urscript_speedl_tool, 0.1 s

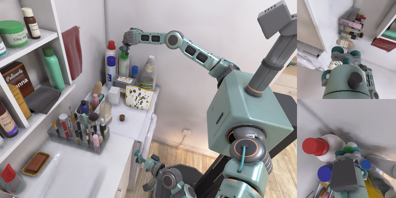R -112 567 1195, -23 72 65, 94 -1 35, 40. L 38 719 400, -75 26 60, -21 -97 16, 40. Camera 1736, 8 66 75, 99 -13 0

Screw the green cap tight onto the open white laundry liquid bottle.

speedl(in_tool([-0.003, -0.019, -0.009, 1.28, -0.02, -1.27]), a=5) # right
rq_move(0) # right
speedl(in_tool([0.000, 0.000, -0.001, 0.00, 0.00, 0.00]), a=5) # left
rq_move(0) # left
